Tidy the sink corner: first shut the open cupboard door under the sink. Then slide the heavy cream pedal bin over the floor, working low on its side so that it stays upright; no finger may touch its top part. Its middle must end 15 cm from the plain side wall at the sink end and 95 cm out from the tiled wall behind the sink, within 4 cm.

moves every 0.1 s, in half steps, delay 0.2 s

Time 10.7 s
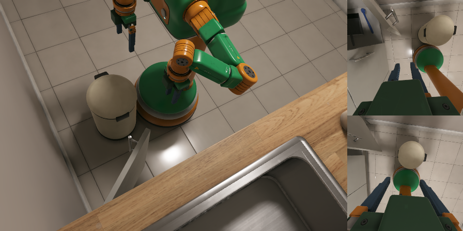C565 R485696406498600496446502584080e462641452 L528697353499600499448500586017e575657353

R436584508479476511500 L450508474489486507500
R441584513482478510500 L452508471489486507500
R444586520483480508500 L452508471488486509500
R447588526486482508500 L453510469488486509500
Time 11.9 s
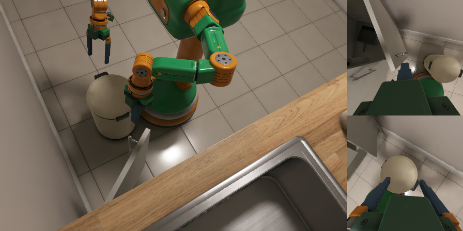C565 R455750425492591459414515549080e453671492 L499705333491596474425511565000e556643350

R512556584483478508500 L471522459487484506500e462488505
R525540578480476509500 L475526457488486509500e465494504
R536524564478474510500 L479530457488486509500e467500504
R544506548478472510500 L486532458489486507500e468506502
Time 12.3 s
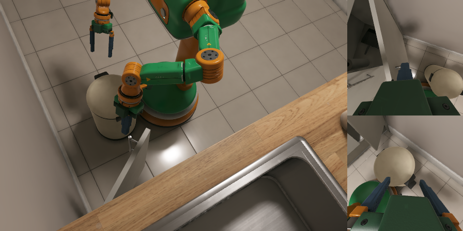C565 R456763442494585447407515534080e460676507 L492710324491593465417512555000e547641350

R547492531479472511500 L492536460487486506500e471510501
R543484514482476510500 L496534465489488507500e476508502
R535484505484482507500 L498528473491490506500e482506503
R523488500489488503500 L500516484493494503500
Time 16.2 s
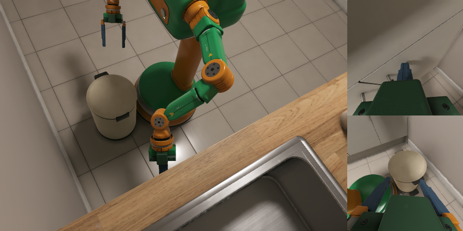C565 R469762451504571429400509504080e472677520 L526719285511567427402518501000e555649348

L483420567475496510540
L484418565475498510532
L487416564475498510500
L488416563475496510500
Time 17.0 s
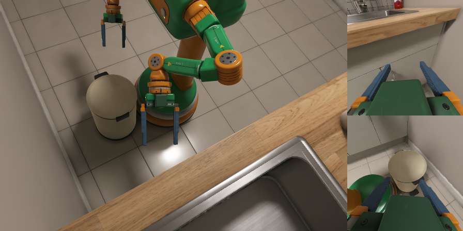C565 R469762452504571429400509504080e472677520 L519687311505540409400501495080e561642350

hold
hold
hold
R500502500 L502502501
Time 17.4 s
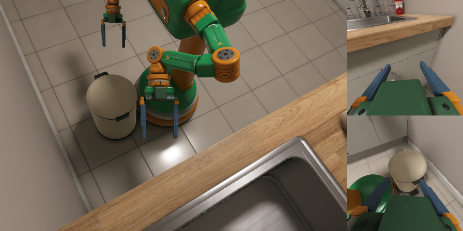C565 R469762452504571429400509504080e472677520 L519684313506537407400500494080e558640351

R500508500e502510501 L502508501e499506502
R502516501e503518502 L502516501e499516502
R502524501e502524501 L502522501e500524500
R500528500e500528500 L502528501e500530500
R502534501e500536500 L500534500e500536500
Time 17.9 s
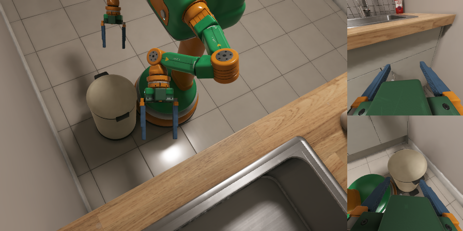C565 R469764452504571429400509504080e472679520 L519687313506537407400500494080e558641351

R502540501e500540500 L500540500e500540500
R502546501e499546497 L502546501e497542501
R500552500e500550496 L502552501e496544500
R500550500e501548498 L502548501e497544498
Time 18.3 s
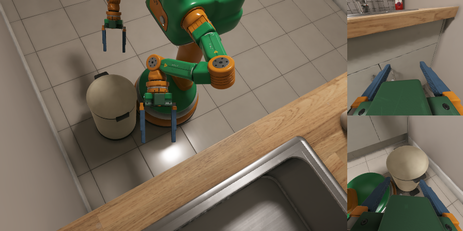C565 R469772451504571429400509504080e472686520 L519695313506537407400500494080e558649351

R502546501e501544498 L502544501e498542499
R502538501e500538500 L502538501e500540500
R502536501e499536502 L502536501e500538500
R502538501e500538500 L502538501e500538500
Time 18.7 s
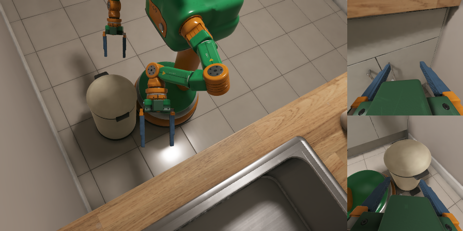C565 R469783452504571429400509504080e472697520 L519705313506537407400500494080e557658351

R500540500e500540500 L502538501e500538500
R500538500e500538500 L502538501e500538500
R502536501e499536502 L502536501e500538500
R502540501e500540500 L500540500e498540499
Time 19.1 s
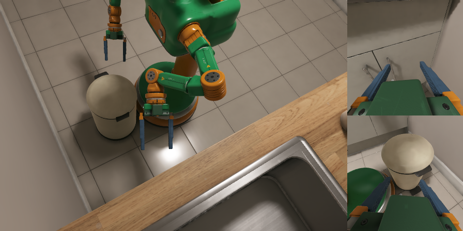C565 R469791451504571429400509504080e472705520 L519713313506537407400500494080e557666351

R500542500e500542500 L500540500e497540501
R500540500e500540500 L502540501e500540500
R500538500e500538500 L502538501e500540500
R502538501e500538500 L502538501e500538500
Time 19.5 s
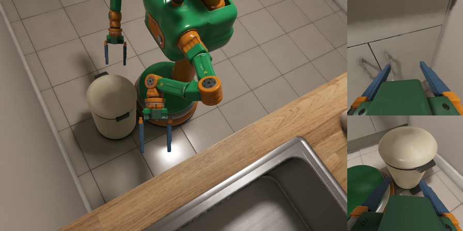C565 R469800451504571429400509504080e472713520 L519722313506537407400500494080e557675351

R502538501e500538500 L502540501e499538502
R500538500e500540500 L502540501e500540500
R500540500e498540499 L500540500e500540500
R500540500e498540499 L500538500e500540500
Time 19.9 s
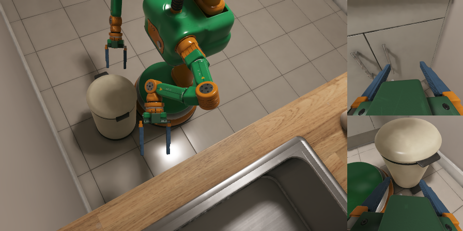C565 R469808452504571429400509504080e472722520 L519730313506537407400500494080e557683351

R500540500e500540500 L502538501e500542500
R502540501e500540500 L502540501e500540500
R502540501e500540500 L502540501e500540500
R502540501e500540500 L502540501e500540500
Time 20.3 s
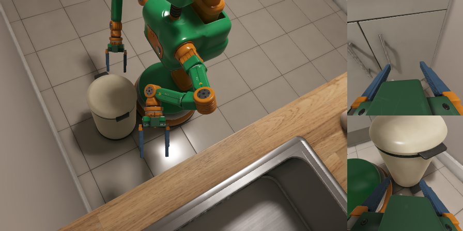C565 R469816451504571429400509504080e472730520 L519739313506537407400500494080e557692351

R502540501e500540500 L500538500e500540500
R500540500e500540500 L500538500e500540500
R500538500e500538500 L502538501e500538500
R500538500e500538500 L502538501e500538500
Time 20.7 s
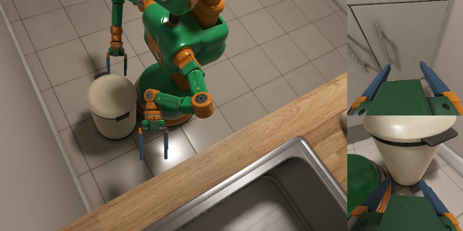C565 R469825452504571429400509504080e472739520 L519747313506537407400500494080e557701351

R500540500e500540500 L502540501e497538501
R500538500e499538502 L500538500e500540500
R502538501e499538502 L500538500e500542500
R502540501e500540500 L502540501e500540500
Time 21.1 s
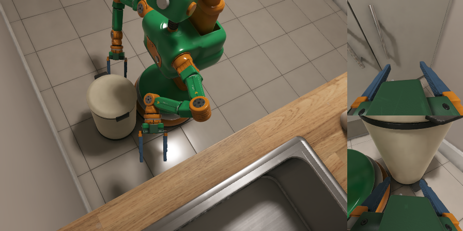C565 R469834451504571429400509504080e472747520 L519756313506537407400500494080e557709351

R500542500e500540500 L502540501e500540500
R500542500e500542500 L500540500e498540499
R500540500e500538500 L500540500e500540500
R500538500e500538500 L502540501e500540500
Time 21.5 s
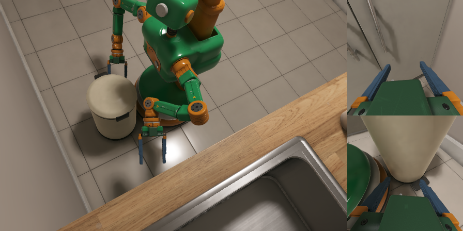C565 R469842451504571429400509504080e472756520 L519764313506537407400500494080e557718351

R500536500e499538502 L502538501e500538500
R502540501e500540500 L502540501e500540500
R502542501e500540500 L500540500e500540500
R502540501e500540500 L500538500e500540500
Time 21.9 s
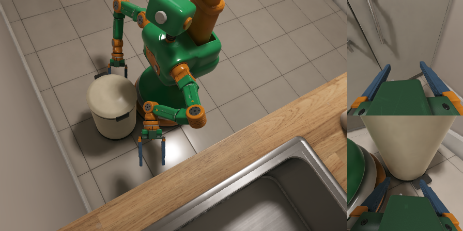C565 R469850451504571429400509504080e472764520 L519773313506537407400500494080e557726351

R500536500e499536502 L502534501e502540501
R500530500e500532504 L502530501e503538502
R500522500e500524504 L500524500e503530502
R500516500e499516502 L500516500e500520500
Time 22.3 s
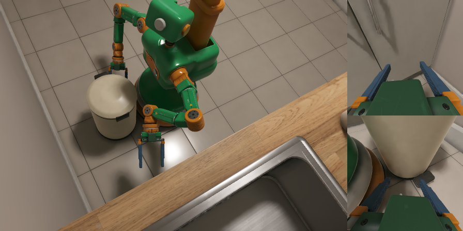C565 R469859451504571429400509504080e472773520 L519781313506537407400500494080e557735351

R500510500 L502508501
R500504500
hold
hold
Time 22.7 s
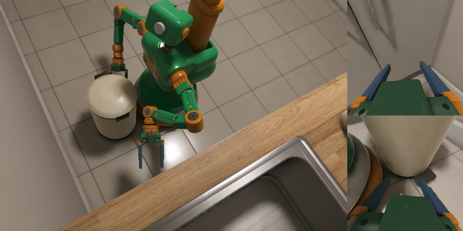C565 R469861452504571429400509504080e472777520 L519783313506537407400500494080e558739351

R500500481501502505500
R499500460501502510500
R501500449500502512500
R499500448498502511500
R498498450500502507500
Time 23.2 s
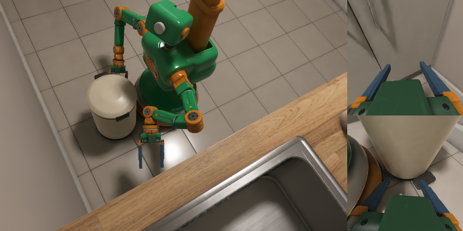C565 R469861447501571430400505504080e473779520 L519784313506537407400500494080e558739351

R499498452500504504500
R499500452499506502500
R497500444497510501500
R495498436495512501500
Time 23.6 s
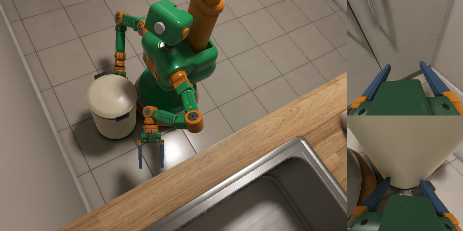C565 R469861437496571430400500506080e473785516 L519784313506537407400500494080e558739351

R495496431495510501500 L500500500
R495496427496510500500
R494496421496510500500
R491498422495508501500
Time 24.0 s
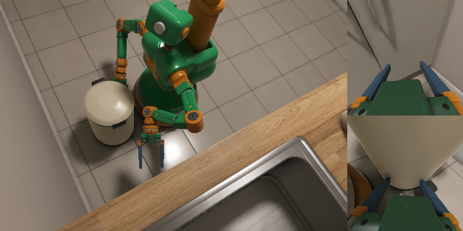C565 R468862426490570430401499513080e475793510 L519784313506538407400500494080e558739351

R490498421495508501500
R487496422496508500500
R487496422496506500500 L502500501
R485496421495504501500
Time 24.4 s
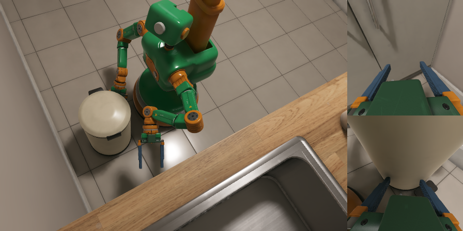C565 R466862410485569429402499520080e476801499 L519784313506538407400500494080e558739351

R484496422495504501500
R483496424496504500500
R483496424496502500500
R484496427
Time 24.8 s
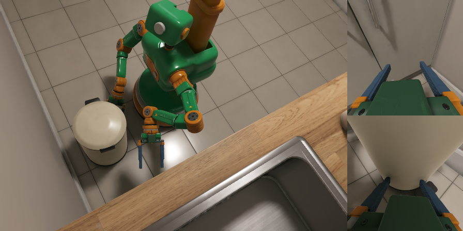C565 R463862394482567428403499524080e477805485 L519784313506538407400500494080e558739351

R484496434497500501500
R484496441496500502500
R486496447
R489496456497500501500
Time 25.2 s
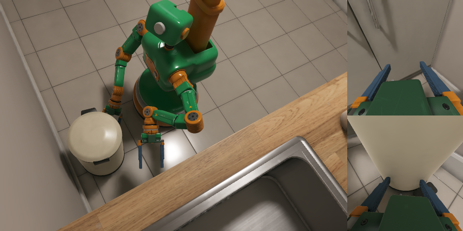C565 R460862380481566428403500526080e477804470 L519784313506538408400500494080e558739351

R492496467
R495496481
hold
hold
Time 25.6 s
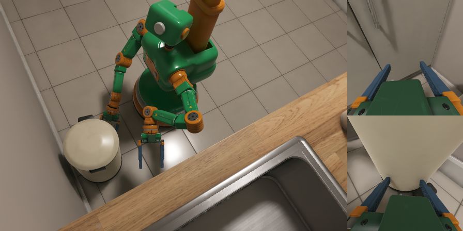C565 R457862371480565427403499526080e478801460 L519784313506538408400500494080e558739351

hold
R507496527
R513492559497500501500
R518490586
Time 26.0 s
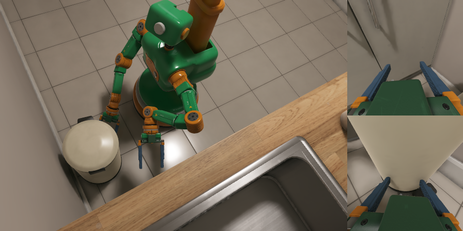C565 R457862370480565427403499526080e478800459 L519784313506538407400500494080e558739351

R521490597
R522490591497498501500
R519492577
R511496544
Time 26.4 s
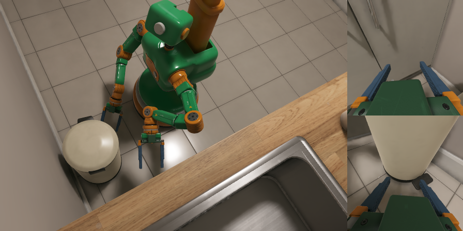C565 R461859386480564426403500526080e478805478 L519784313506537407400500494080e558739351

R504500516
hold
hold
hold
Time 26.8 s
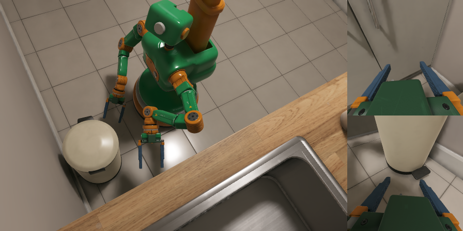C565 R464858396480564425403500525080e479805489 L519784313506538407400500494080e558739351

hold
R499500502
hold
R499500502
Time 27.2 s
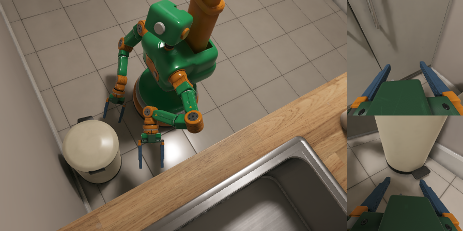C565 R464858396480564425403500525080e479805489 L519784313506538407400500494080e558739351

hold
hold
hold
hold
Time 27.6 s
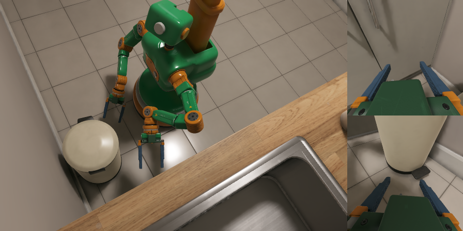C565 R464858397480564425403500525080e478805489 L519784313506538407400500494080e558739351

done
